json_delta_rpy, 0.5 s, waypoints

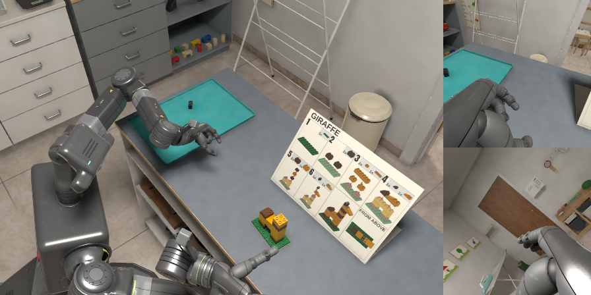R 451 -446 424, 99 -11 6, -11 -99 10, 96, tips 15 -12 123, 21 106 124, 4 106 125, -13 107 122, -28 104 102. L 532 155 138, 55 -36 -75, -55 -84 0, 29, tips 15 -17 124, 15 -77 126, 7 -44 74, -10 -40 66, -21 -39 59. Base. Camera 220 -716 1174, 24 62 -75, 94 -35 0

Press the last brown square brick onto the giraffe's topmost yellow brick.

{"right": {"position": {"x": -0.2, "y": 1.3, "z": 0.5}, "rotation": {"roll": 0.0, "pitch": 0.1, "yaw": 0.0}, "thumb": {"thumb_x": 0.0, "thumb_y": 0.1, "thumb_z": 0.0}}, "left": {"position": {"x": -45.3, "y": 182.0, "z": -56.9}, "rotation": {"roll": 1.1, "pitch": 1.6, "yaw": 25.7}, "grip": 0.31, "thumb": {"thumb_x": -0.2, "thumb_y": 0.1, "thumb_z": 0.0}, "index": {"index_x": 0.0, "index_y": 0.1, "index_z": 0.0}, "middle": {"middle_x": 0.0, "middle_y": 0.0, "middle_z": -0.5}, "ring": {"ring_x": -0.1, "ring_y": 0.0, "ring_z": 0.0}, "little": {"little_x": -0.3, "little_y": 0.0, "little_z": -0.6}}, "base": {"forward": -0.1, "left": 0.2, "turn_left": 0.0}}
